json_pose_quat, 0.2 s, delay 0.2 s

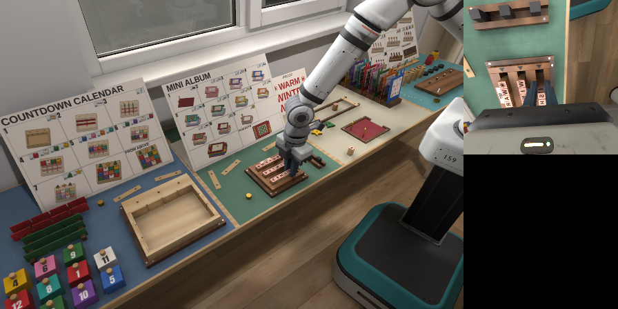R 440 -381 779, 0 0 -100, 18 98 0, 15. Base. Camera 1018 -24 1416, -51 -56 -65, -72 69 -3
{"arm": {"position": [0.440, -0.381, 0.779], "rotation": [0.000, 0.091, 0.996, -0.001], "gripper": 0.015}, "base": [0.000, 0.000, 0.000]}

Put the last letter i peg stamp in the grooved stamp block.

{"arm": {"position": [0.441, -0.381, 0.779], "gripper": 0.027}}
